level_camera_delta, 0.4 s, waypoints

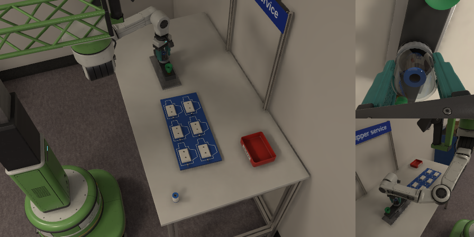R -121 1232 1403, 0 100 0, -72 0 -69, 51. Base. Camera 1348, -3 79 62, 100 4 0

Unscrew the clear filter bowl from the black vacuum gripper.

R500500500500397500491 B500500500
